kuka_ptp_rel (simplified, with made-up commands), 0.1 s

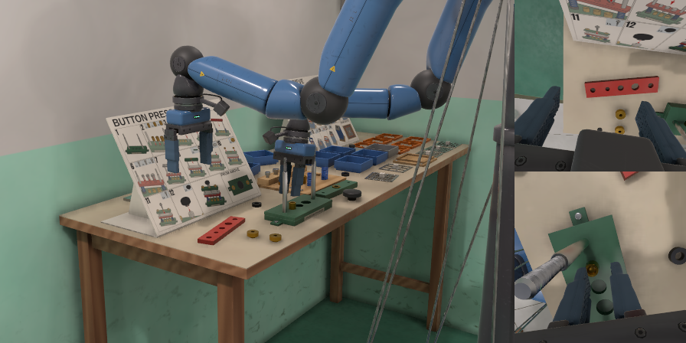R joints -36 11 79 8 -85 128, 426 70 67, 1 17 -99, 100 -4 0, 27. L joints 14 17 91 0 -108 -15, 520 329 173, 0 0 -100, 0 -100 0, 94. Torso joints 805. Base. Camera -460 1310 502, 60 -76 -25, -78 -62 0

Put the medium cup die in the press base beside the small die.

R: PTP_REL {A1 2.58, A2 1.83, A3 -2.03, A4 -0.15, A5 -1.40, A6 -9.25}
R: GRIP(43.6)
